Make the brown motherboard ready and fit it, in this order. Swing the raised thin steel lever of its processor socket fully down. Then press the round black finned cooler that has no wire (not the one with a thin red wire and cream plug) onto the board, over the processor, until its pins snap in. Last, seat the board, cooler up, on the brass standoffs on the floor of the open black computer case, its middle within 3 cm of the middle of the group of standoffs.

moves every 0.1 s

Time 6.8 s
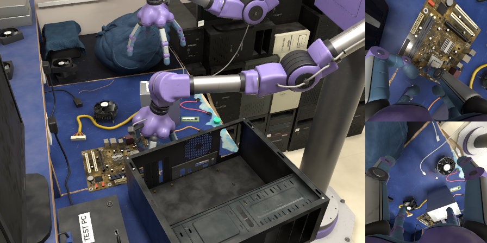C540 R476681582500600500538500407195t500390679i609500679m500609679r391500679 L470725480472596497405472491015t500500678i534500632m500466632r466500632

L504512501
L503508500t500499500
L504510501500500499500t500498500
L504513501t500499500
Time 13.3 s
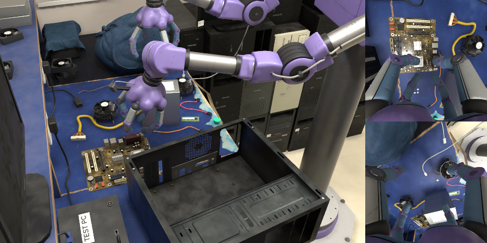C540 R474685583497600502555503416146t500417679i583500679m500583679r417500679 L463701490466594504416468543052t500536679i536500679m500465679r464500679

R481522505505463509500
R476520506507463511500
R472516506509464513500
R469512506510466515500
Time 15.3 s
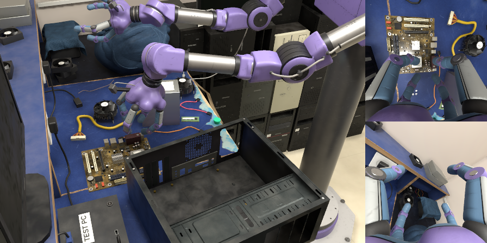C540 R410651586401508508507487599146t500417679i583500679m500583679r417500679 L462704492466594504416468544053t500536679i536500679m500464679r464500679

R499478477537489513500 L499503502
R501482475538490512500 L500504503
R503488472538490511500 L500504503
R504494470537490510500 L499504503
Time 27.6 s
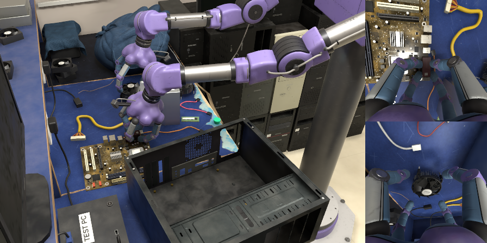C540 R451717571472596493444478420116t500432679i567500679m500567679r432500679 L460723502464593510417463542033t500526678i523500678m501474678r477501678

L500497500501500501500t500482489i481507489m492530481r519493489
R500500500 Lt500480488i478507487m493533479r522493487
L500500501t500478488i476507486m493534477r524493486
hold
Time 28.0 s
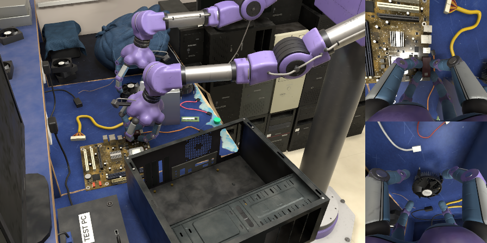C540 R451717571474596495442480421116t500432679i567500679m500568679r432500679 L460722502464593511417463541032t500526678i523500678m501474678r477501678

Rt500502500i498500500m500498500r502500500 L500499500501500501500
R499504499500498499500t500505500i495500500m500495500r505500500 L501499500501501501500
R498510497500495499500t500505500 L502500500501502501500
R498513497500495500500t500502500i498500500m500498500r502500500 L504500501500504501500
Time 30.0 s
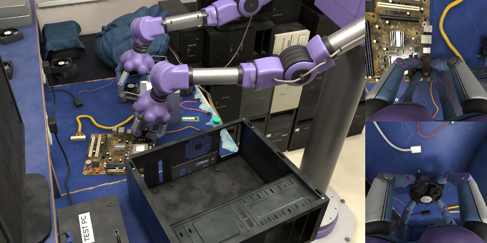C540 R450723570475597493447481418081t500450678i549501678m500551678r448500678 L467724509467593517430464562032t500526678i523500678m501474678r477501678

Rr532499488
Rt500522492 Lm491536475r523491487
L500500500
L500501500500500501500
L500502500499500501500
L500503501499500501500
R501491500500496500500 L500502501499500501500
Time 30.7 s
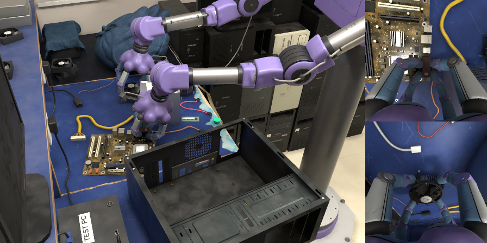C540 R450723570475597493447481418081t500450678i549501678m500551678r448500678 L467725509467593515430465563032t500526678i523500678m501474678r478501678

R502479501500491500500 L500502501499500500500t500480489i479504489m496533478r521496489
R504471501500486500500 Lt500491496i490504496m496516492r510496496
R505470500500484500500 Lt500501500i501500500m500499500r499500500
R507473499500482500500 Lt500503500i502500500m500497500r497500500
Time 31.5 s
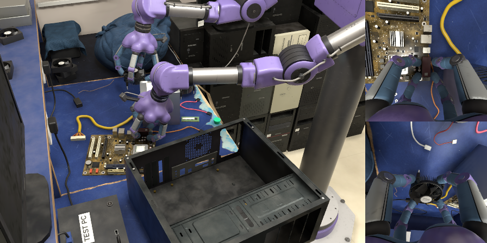C540 R455703569480596483488481403081t500450678i549501678m500551678r448500678 L467725509467593514430466563047t500535678i532500679m501468678r468501678

R507480498500482499500 L500499500i502500500m499496501r497499500
R507480498500482499500 L500489499t500499500
R507479498500482500500 L499476497t500503500i503500500m499493501r496500500
R508479498500482500500i469498487r532500487 L501466491499502499500t500515500i515500500m500483500r485500500
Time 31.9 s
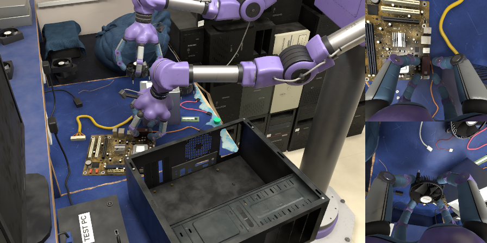C540 R459695568485597479515481403081t500450678i549501678m500551678r449500678 L467720508467593514431466563052t500535678i535500679m500464679r465500678

R508480498500482500500 L504461483498504498500t500526500i527500500m500474500r473500500
R508481496500482500500 L507460476498505497500t500524500i525500500m501477500r475500500
R508482494500482500500 L509460472498505496500t500514500r484500500
R508485491500482499500 L509460471498505495500m500494500
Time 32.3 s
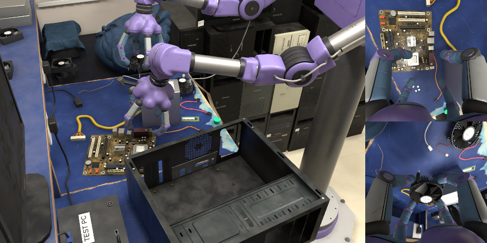C540 R462687566490596475540481410081t500449678i549500678m501551678r449500678 L470703499471595513434470569105t500563679i562500679m500438679r438500679

R508488488500483499500 L509459472498506495500
R509491484500483499500 L509459472497507495500
R510493481500482500500 L510459473497507495500
R509493481500482500500 L509460476497507495500
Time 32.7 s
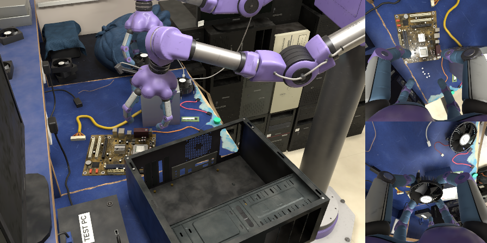C540 R466683560498597474562481424081t500449678i549500678m501551678r449500678 L474686487478597512439476576108t500564679i564500679m500436679r436500679

R509493481499482499500 L508463478497507494500
R509494482499482499500 L506470482498506495500
R509494480499482500500 L504477486498505496500
R510494480500483500500 L503486491
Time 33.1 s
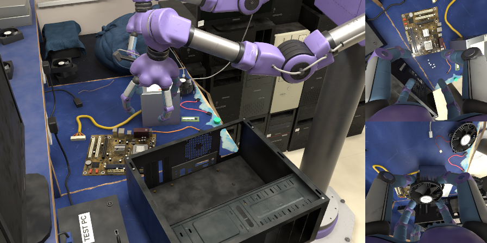C540 R471680552506596474580480444081t500449678i549500678m501551678r449500678 L477673480484598510445483582108t500564679i564500679m500436679r436500679

R510494480500483500500
R512499478500483500500
R513504476501485500500 L500500500
R513507477501487500500
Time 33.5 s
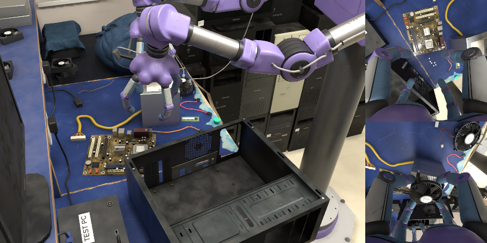C540 R476680542512596476592480465081t500449678i549500678m501551678r449500678 L477672479485598510445484582108t500564679i564500679m500436679r436500679

R511507481501490500500
R507505488501495500500
hold
R501500499500500500500
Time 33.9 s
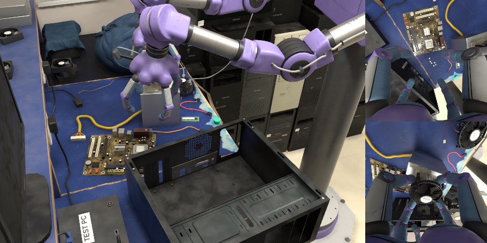C540 R479682537514597479595481473081t500449678i549500678m501551678r449500678 L478672479485598510445484582108t500564679i564500679m500436679r436500679

hold
R500499500
R500501500
R500504501
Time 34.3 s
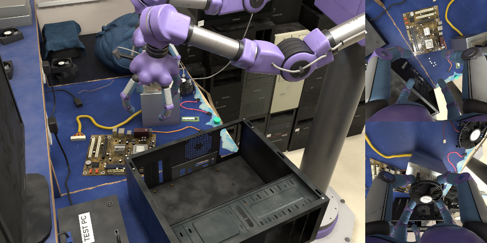C540 R479683537514597479595481474081t500449678i549500678m501551678r449500678 L478672479485598510445484582108t500564679i564500679m500436679r436500679

R500506500
R499505500
R500504500
R500503500
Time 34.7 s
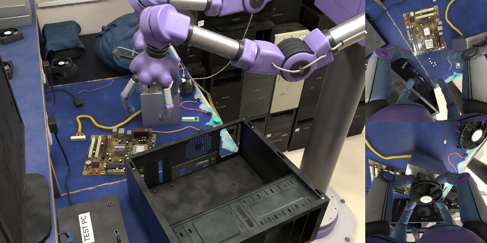C540 R479685537514597479594481474081t500449678i549500678m501551678r449500678 L478672479485598510445484582108t500564679i564500679m500436679r436500679

hold
R500501500
hold
Rm498468488r532499489
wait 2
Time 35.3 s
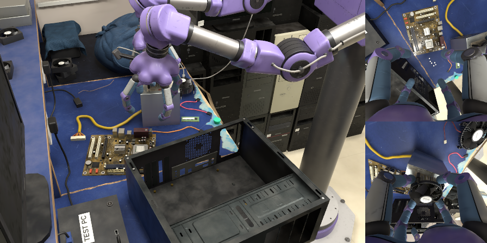C540 R479686537514597479595481473081t500450678i549501678m500551678r448500678 L478672479485598510445484582108t500564679i564500679m500436679r436500679

R500499500
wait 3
R500500500t500517495i476498492m500476492r525500492
Rt500506499i492499498m500491498r509500498
Rt500499500i501500500m500501500r499500500
Rt500497500i503500500m500503500r497500500
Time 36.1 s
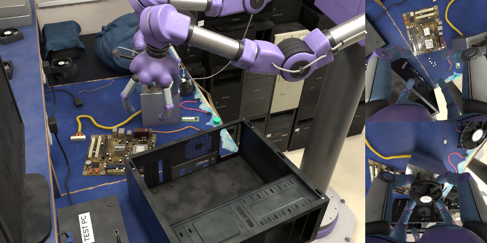C540 R479685537514597479595481473085t500448679i550501678m500553679r446500679 L478672479485598510445483582108t500564679i564500679m500436679r436500679

Rt500495500i504500500m500504500r496500500
Rt500490500i512500500m500510500r491500500
Rt500492500
Ri507499500m500505500r495500500
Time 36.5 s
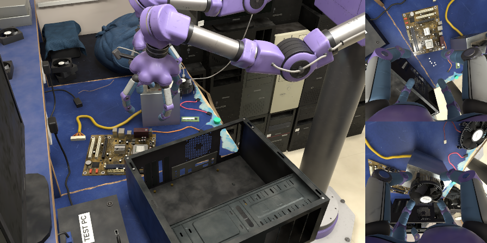C540 R479686537514597479594481473103t500438679i561501678m500561678r438500679 L478672479485598510445484582108t500564679i564500679m500436679r436500679

Rt500499500r499500500
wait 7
R500497500
R500485500
R499473502 L500500502
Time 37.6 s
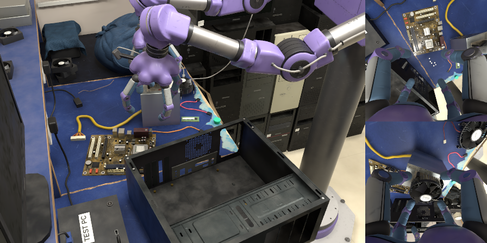C540 R479683537514597479594481473104t500438679i562500678m500562678r438500679 L477672479485598510445484582108t500564679i564500679m500436679r436500679

R498471511500501501500 L501500514501501498500
R496476522500504502500 L501500527503502497500
R494486535501507502500 L501500538504502496500
R493493544501509503500 L501500544504502495500
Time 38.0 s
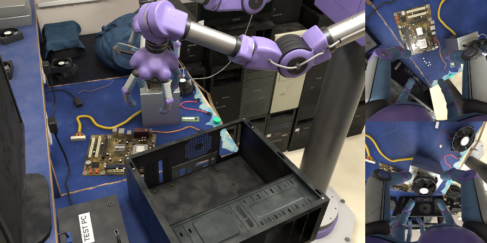C540 R478673546510597479593484468104t500438679i562500678m500562678r438500679 L478672489489598514446482582108t500564679i564500679m500436679r436500679

R492497549501509503500 L501500547504502495500
R492498549501509503500 L501499548504502495500
R492497548501509503500 L502499547504502495500
R492498548501510504500 L501497547503502496500
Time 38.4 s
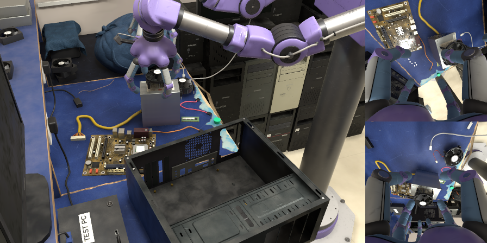C540 R474671566501598479589489455104t500438679i562500678m500562678r438500679 L479672509497598520447482583108t500564679i564500679m500436679r436500679

R492497545501509504500 L501495548502502496500
R494498539501508503500 L501495547502502496500
R495498531501506502500 L501499541502501497500
R496499523500504501500 L501505534501501497500
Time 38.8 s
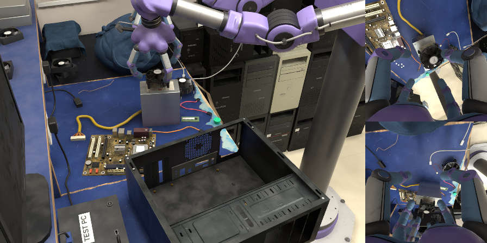C540 R471670583494598480583494445104t500438679i562500678m500562678r438500679 L480670529503597522448483584108t500564679i564500679m500436679r436500679

R497499512500502501500 L500513522
L499518510
L500513502
L500505500
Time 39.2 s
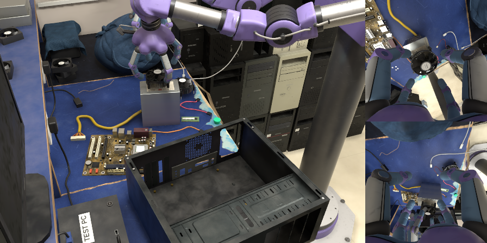C540 R470670586493598480582495443104t500438679i562500678m500562678r438500679 L480676535505597522448484584108t500564679i564500679m500436679r436500679

hold
hold
L500508500m500501500
L500516501500501500500t500493499i490500499m500510498r509500499
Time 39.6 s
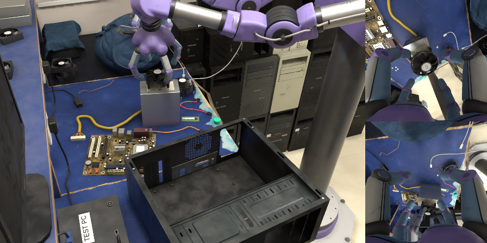C540 R470670587493598480582495443104t500438679i562500678m500562678r438500679 L479677535505597522448483584108t500564679i564500679m500436679r436500679

L500519501t500497500i497500500m500503500r503500500
L500516500t500491499i487500498m500513498r513500498
L500514500t500501501i502500501m500497501r498500501
L500512500
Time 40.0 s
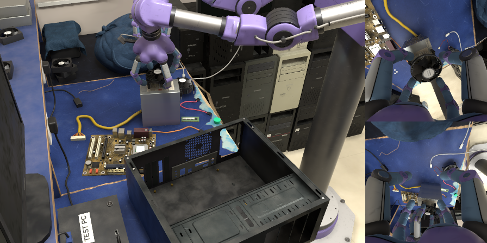C540 R470670586493598480582495443104t500438679i562500678m500562678r438500679 L480685535505597522449483585092t500557678i555500678m500446678r445500678

L500507500i506500501
hold
hold
Lt500494500i495500500m500505500r505500500
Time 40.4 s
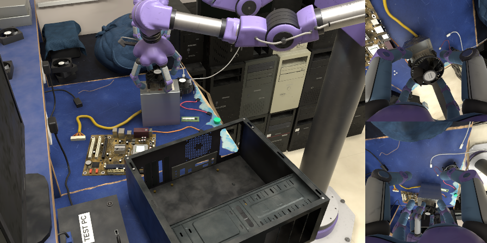C540 R470670586493598480582495443104t500438679i562500678m500562678r438500679 L480686535505597522449483585101t500560679i561500679m500440679r439500679

hold
Lt500494500i495500500m500505500r505500500
Lt500499500i495500500m500505500r505500500
Li495500500m500505500r505500500
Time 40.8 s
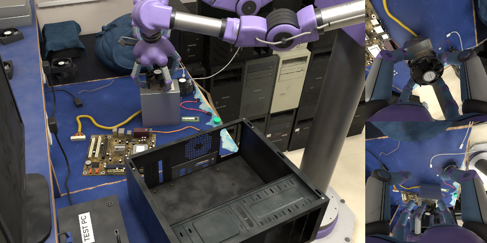C540 R470670587493598480582495443104t500438679i562500678m500562678r438500679 L480686535505597522449483585089t500555679i554500679m500446679r446500679

Li495500500m500505500r505500500
Li495500500m500505500r506500500
Li500500499m500505500r501500500
Lt500498499i498500499m500502499r503500499
Lt500489497i484500495m500514495r516500495
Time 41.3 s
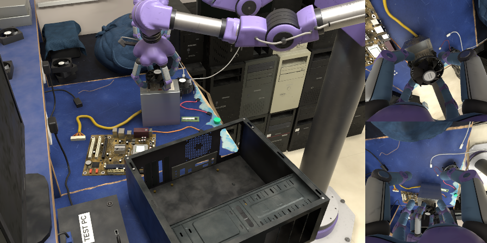C540 R470670587493598480582495443104t500438679i562500678m500562678r438500679 L480686535505597522449483585084t500555679i552500679m500451679r448500679

Lt500479494i471500491m500527490r529500490
Lt500474491i463500485m500535485r537500485
hold
hold
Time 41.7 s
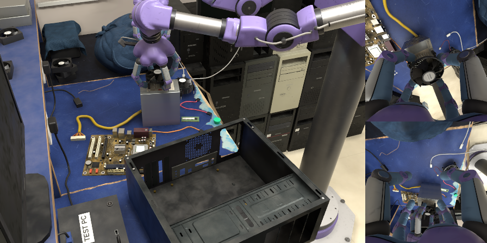C540 R470670587493598480582495443104t500438679i562500678m500562678r438500679 L480686535505597522449483585080t500551678i550500678m499452678r450500678

L500489495501495500500
L500480489501489500500t500477492m501534485r536500485
L499484482500485500500
L498494479499483500500
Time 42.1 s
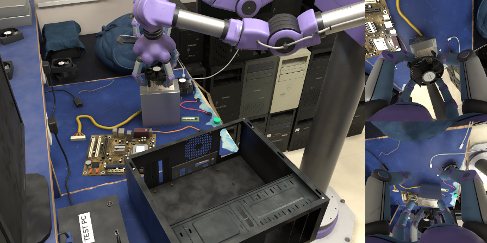C540 R470670587493598480582495443104t500438679i562500678m500562678r438500679 L479681530501597523436483575080t500551678i551500678m500452678r450500678

L497500477499482499500
L496500478499482500500
L496501478499482500500
L497501477499482500500
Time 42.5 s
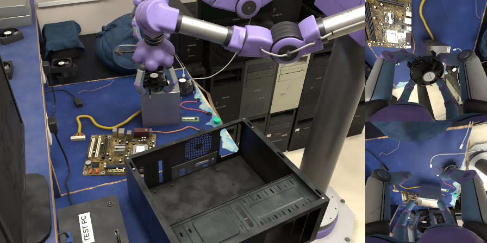C540 R470670587493598480582495443104t500438679i562500678m500562678r438500679 L477682520495598522418484555080t500551678i551500678m500452678r450500678

L497500477500482500500
L497501478500481500500
L496504479499481500500
L495507481499482500500
